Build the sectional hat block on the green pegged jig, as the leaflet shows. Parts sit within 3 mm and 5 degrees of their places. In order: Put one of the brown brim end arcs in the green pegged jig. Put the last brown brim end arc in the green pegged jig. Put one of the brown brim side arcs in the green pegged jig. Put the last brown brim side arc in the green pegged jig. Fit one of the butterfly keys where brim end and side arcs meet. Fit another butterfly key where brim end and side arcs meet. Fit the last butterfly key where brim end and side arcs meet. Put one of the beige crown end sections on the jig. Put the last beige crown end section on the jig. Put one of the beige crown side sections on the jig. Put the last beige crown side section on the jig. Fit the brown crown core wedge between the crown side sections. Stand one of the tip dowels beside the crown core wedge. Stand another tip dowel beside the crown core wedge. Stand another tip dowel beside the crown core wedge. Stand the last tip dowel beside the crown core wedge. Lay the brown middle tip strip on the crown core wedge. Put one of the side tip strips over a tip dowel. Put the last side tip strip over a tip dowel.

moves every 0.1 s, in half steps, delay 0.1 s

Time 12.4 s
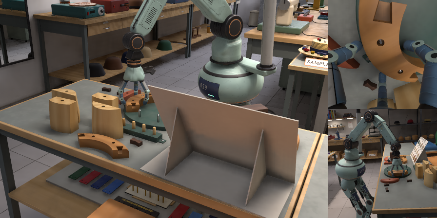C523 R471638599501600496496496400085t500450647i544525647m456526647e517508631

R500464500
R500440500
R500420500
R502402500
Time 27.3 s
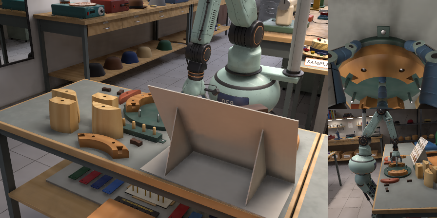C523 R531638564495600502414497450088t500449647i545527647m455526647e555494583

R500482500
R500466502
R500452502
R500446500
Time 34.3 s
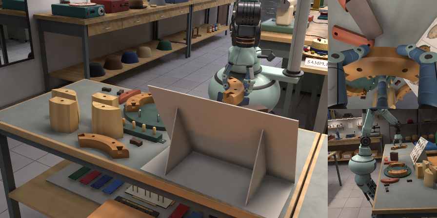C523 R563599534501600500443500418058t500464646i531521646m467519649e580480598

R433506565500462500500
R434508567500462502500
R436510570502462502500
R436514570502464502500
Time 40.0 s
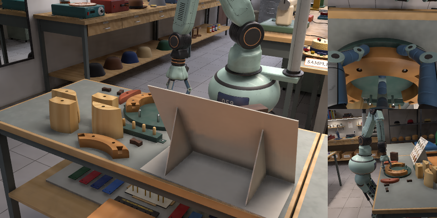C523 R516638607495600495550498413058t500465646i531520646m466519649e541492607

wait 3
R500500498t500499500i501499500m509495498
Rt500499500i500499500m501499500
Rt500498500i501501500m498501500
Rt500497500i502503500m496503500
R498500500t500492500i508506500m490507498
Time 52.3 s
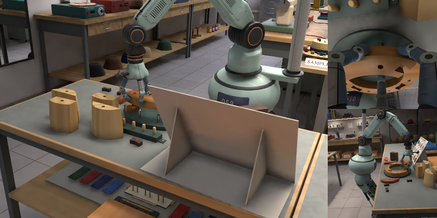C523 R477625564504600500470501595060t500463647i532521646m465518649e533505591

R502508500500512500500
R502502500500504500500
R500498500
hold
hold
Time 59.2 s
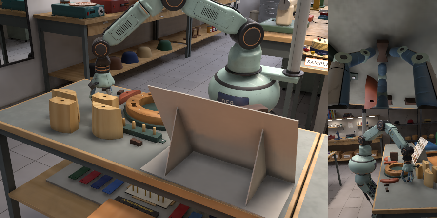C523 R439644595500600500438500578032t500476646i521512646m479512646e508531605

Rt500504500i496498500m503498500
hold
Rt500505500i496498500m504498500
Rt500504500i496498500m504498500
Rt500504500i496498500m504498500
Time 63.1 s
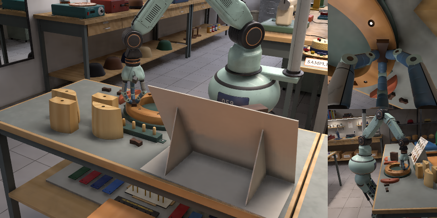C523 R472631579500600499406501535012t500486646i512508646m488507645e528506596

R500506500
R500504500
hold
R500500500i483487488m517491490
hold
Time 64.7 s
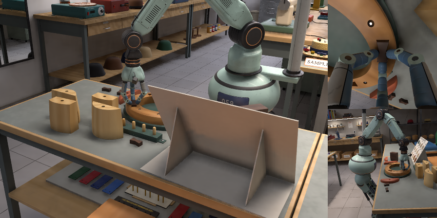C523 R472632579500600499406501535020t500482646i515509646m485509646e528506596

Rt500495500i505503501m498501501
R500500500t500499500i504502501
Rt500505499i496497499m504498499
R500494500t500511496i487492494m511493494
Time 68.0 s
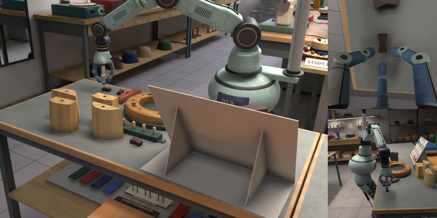C523 R430635651500600500420500440032t500476647i521512647m479512647e505533635

R500532498
R500538500
R500530500
R500520500
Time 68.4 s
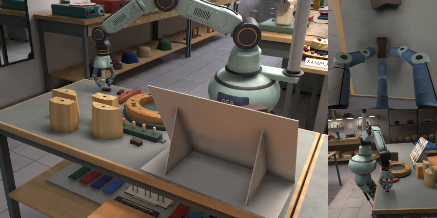C523 R430642651500600500420500440032t500476647i521512647m479512647e503537635

hold
R500502500
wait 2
Rt500506500i496498500m504497500
hold
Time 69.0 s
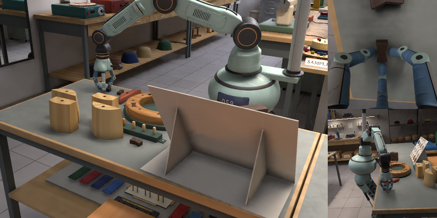C523 R430644651500600500420500440032t500476647i521512647m479512647e503537635

Rt500506500i495498500m504497500
Rt500506500i495497500m505497500
Rt500506500i496497500m505498500
Rt500506500i495497500m505498500
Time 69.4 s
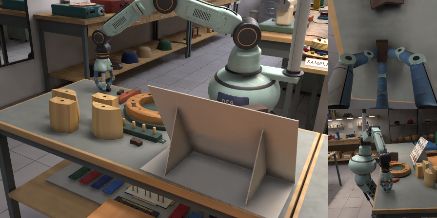C523 R430644651500600500420500440018t500484647i516509647m485509647e503537635

Rt500501499i499499499m501499499
Rt500506496i491495495m508495495
Rt500512493i484491490m516491490
Rt500517491i480488487m520489487
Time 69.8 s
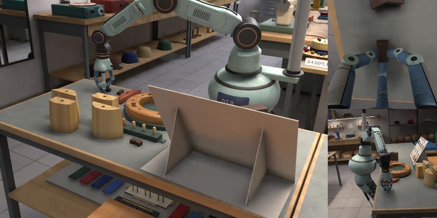C523 R430644651500600500420500440014t500486646i514508646m487507646e503537635

R500494500
R500484500
R506470497500498500500t500515492m518489489
R517458488500492500500
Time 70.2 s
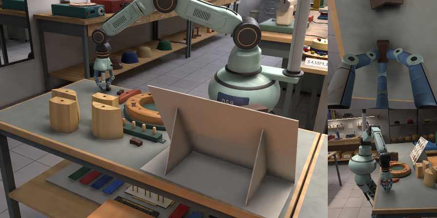C523 R430641651500600500420500440012t500487646i513508646m488507646e504535635

R535452472500486500500
R555456456500480500500
R570464447500476500500
R577472442500472498500
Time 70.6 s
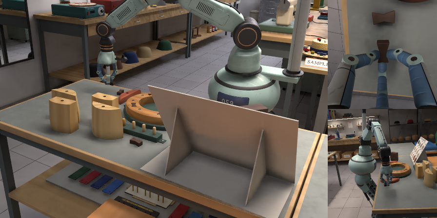C523 R440632644499600500428499430012t500487646i513508646m488507646e512519629

R579478440500470498500
R579484438498470498500
R581486438498472498500
R581490440500472498500
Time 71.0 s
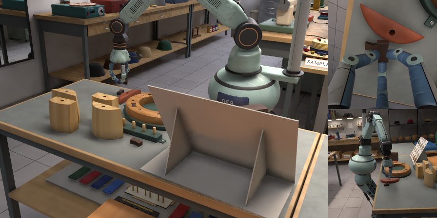C523 R457628630499600500445499416012t500487646i513508646m488507646e522505621

R581494438500470498500
R581496438500470498500
R581498438500470498500
R579502440498472498500
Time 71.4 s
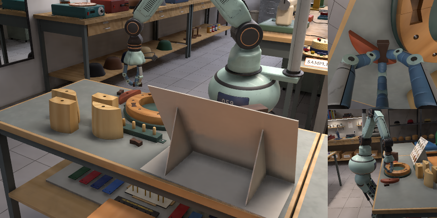C523 R475626617499600500465500406012t500487646i513508646m487507646e532497613

R568508449498476498500
R548514465500484498500
R526512481500490500500
R509506491i481487488m519490489
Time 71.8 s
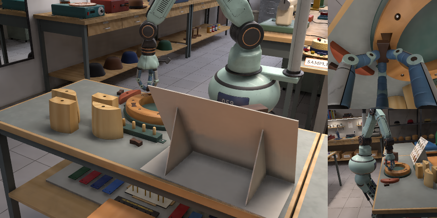C523 R487628608500600500480500402012t500487646i513508646m487507646e537495610

hold
R500500500498500498500
hold
hold
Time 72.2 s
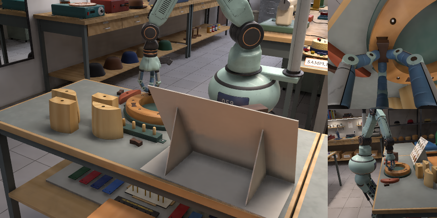C523 R488629607500600499482499402012t500487646i513508646m488507646e537495609

R500500502
R500502504500502500500
R500506504
R500508502500502498500
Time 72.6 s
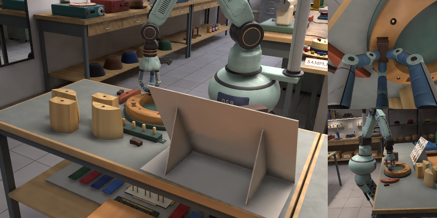C523 R488629607500600499481499402012t500487646i513508646m488507646e536495609

R500510500
R500510500
R500508500
R500506500
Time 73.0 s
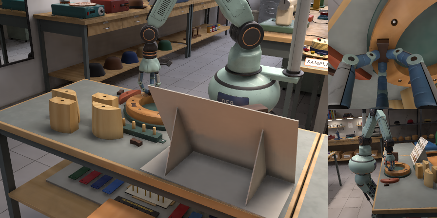C523 R488631608501600499480500402012t500487646i513508646m488507646e535496609

R500506500
R500506500
R500500500
hold
hold
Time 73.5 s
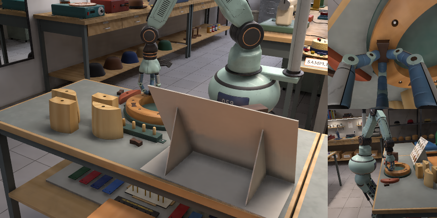C523 R488632608501600499480500402012t500487646i513508646m488507646e534496609

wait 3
Rt500514493i482487488m517491490
Rt500507497i491493495m509495496
Rt500499500i500500501m500500501
Rt500498500i502501500m498501500
Rt500496500i503502500m496502500
Rt500493499i506503499m494504499
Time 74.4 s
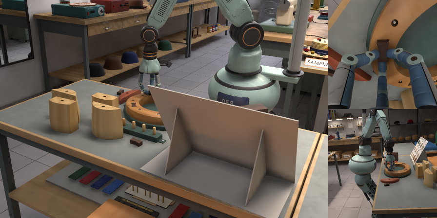C523 R488632608501600499480500402016t500485647i515509647m487508647e534496609

Rt500491500i506504500m493504500
Rt500492500i503502500
Rt500497501m497501501
Rt500501500i499499500m498501501
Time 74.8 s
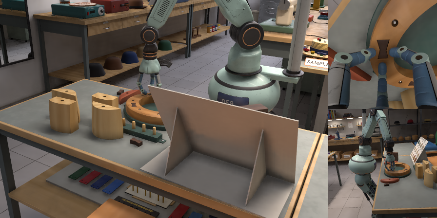C523 R488632608501600499480500402031t500476646i520512646m481511646e534496609

R500498500
R500492500t500501500
R500484500m500500501
R500472500m501500500
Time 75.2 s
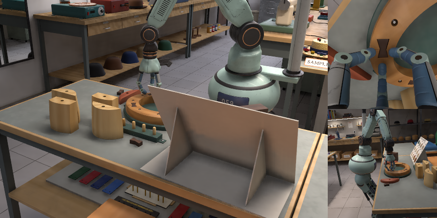C523 R488630608501600499480500402030t500477646i519511646m479512647e536495609

R500464500
R500470500
R500486500
hold
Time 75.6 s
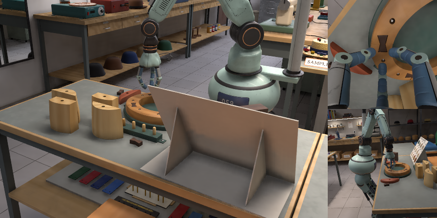C523 R489624608501600499480500402029t500477646i519511646m480512647e539492610

hold
R498502502500502500500
R485500512500512500500
R467500527500526500500
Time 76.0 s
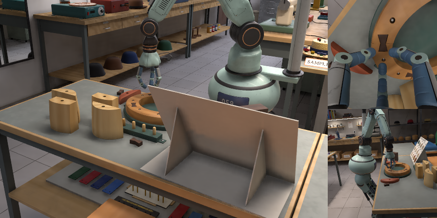C523 R487624609501600499476500403029t500477646i519511646m480512647e539493610

R440504548502548500500
R416508567502570500500
R403512580502580502500
R396516583502584502500
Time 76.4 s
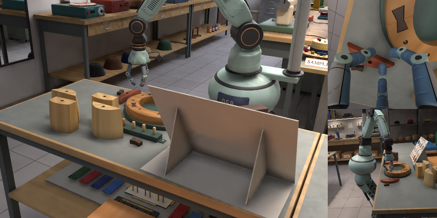C523 R471626622501600500435500424029t500477646i519511646m480512647e529500617

R401524580502582502500
R412534573502574502500
R440538550502550502500
R467534525500526502500
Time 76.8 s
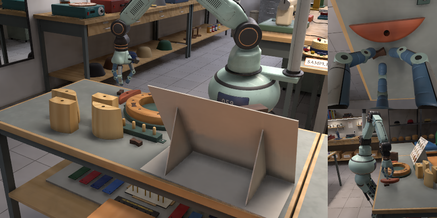C523 R452632637501600500406501467029t500477646i519511646m480512647e516513625

R487520509500510502500
hold
hold
hold
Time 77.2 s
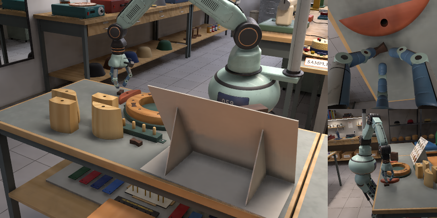C523 R451635638500600500404500471029t500477646i519511646m480512647e514515626

R500510498502502500500
R500522498
R498534500500502500500
R498538500
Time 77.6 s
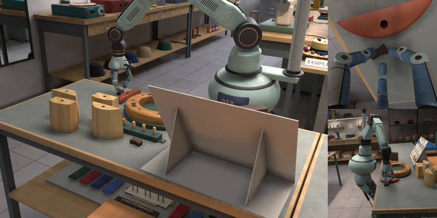C523 R451638638500600501404500472029t500477646i519511646m480512647e514516626

R500530500
R500518500
R500510500
hold
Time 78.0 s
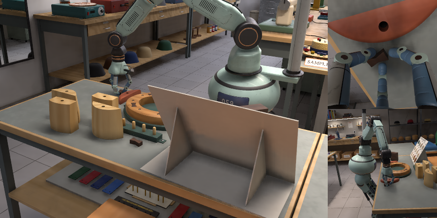C523 R450644638500600500404500472029t500477646i519511646m480512647e511520626

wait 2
Rt500504500i496498500m504497500
hold
Rt500505500m504497500
Rt500504500i496498500m505497500
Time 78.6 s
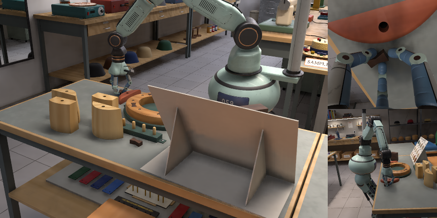C523 R451644638500600500404500472022t500480646i516510646m483510647e511520626

Rt500504500i496498500
Rt500504500i496498500m505497500
Rt500499500i498499500m501500500
Rt500505497i493496496m508495495
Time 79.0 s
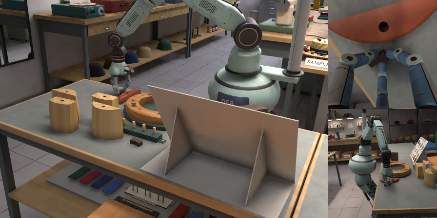C523 R451644638500600500404500472016t500484647i514508647m486508647e511520626

Rt500512494i486492491m515491490
Rt500517491i481489487m520488486
R500494500t500516492i482490489m519489488
R500484500
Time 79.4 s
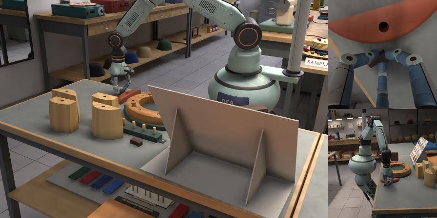C523 R451643638500600500404500472012t500485646i512507645m489507646e511520626

R506468497i483490490m517488489
R515452490500498500500
R533444477500494500500
R554448462500492500500
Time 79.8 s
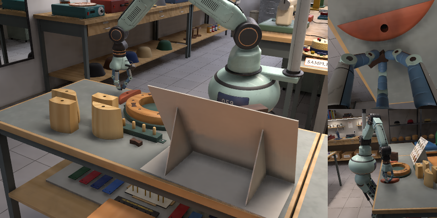C523 R454634636500600500404500470011t500485646i511507645m489507646e516512624

R572458449500490500500
R580468444500488498500
R583476441500488498500
R585482441500488498500
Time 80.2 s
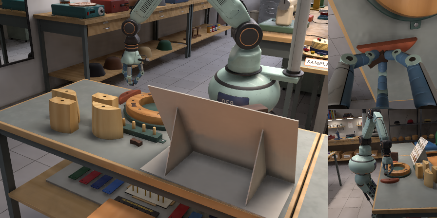C523 R471627624499600501407499463011t500485646i511507645m489507646e529500617

R587488441500486498500
R585490441498486498500
R585494439498488498500
R587496439500488498500i485490490m516487489
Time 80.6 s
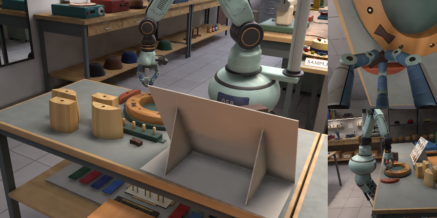C523 R490625611499600501411500454011t500485646i511507645m489507646e540492611

R589498439500486498500
R587500441498486498500
R585504441498488498500
R587506439500488500500
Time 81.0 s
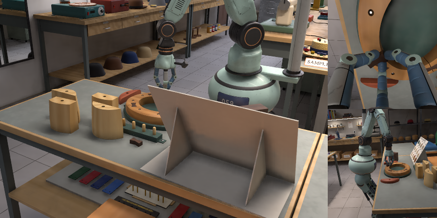C523 R509625597500600501416500445011t500485646i511506645m488507646e551487605

R585508441500488500500
R585512441498488498500
R572514449498490498500
R550516463498492498500
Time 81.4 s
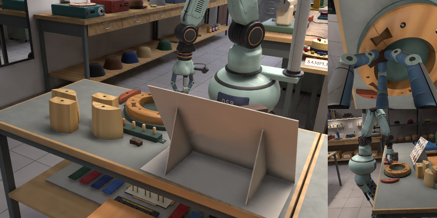C523 R527627585499600501421500438012t500485646i511506645m488507646e558485600

R528514479
Ri486491491m517486488
R502502498
hold
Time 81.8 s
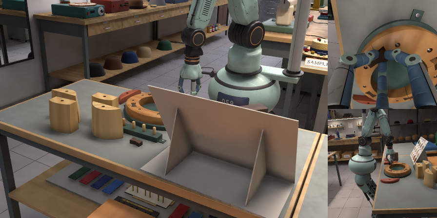C523 R530629583500600500423500437012t500485646i511506645m488507646e559486598

Rm516485488
R500500500502498500500
R500502498
R500504496502500500500
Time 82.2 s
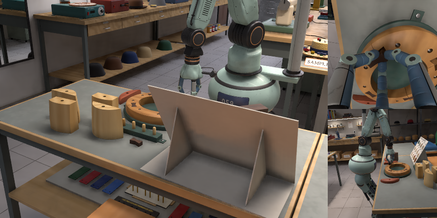C523 R530629583500600501423501436012t500485646i511506645m488507646e558486597

R500508498
R500510498502500500500
R500508500
R500506500
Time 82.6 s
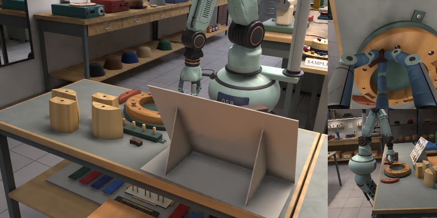C523 R530631582500600502423501436012t500485646i511506645m488507646e557487596

R500506500t500516491i486492491m516484488
R500506500
R500508500
R500500500
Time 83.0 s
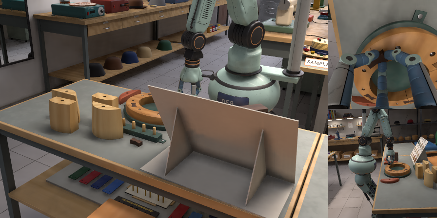C523 R530632582500600502423501436012t500484646i511506645m488507646e556488595

hold
hold
hold
hold
hold
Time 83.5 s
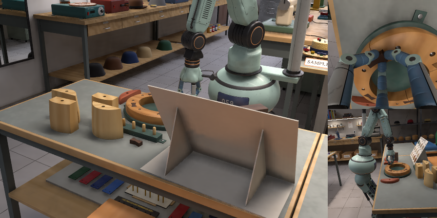C523 R530632582500600502423501436012t500484646i511506645m488507646e556488595

Rt500514493i489494494m514486490
Rt500506497i495497497m506494496
Rt500499500i501500500m499500500
Rt500497500i502501500m498501500
Rt500496500i504502500m496502500
Rt500493500i508505501m492504500
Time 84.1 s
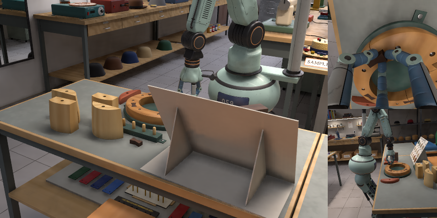C523 R530631582500600502423501436017t500481646i513507645m485508646e556488595

Rm493504500
Rt500497500
Rm499501500
R500498500i501501500m500501500
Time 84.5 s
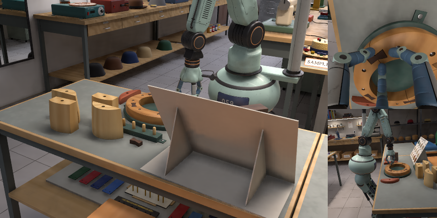C523 R530631582500600502423501436031t500476646i520511646m479512647e556488595

Ri501501500
R500490500
R500480500
R500470500
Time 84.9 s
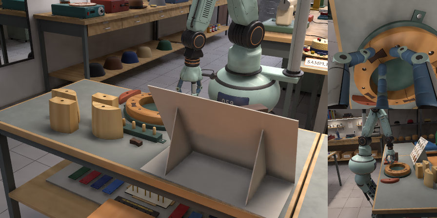C523 R530629582500600502423501436032t500476646i521512646m479512647e558486597

R500464500
R500472500
hold
hold
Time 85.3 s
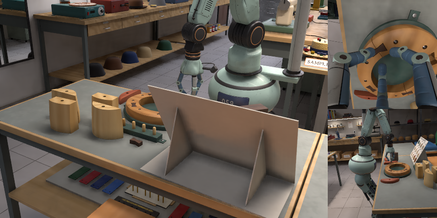C523 R530624582500600502423501436032t500476646i521512646m479512647e563483600

hold
R491500487500496500500t500501500i499500500m501499500
R479498470500490500500t500503499i495497498m505497498
R460496445500482500500t500499500i499500500m501500500
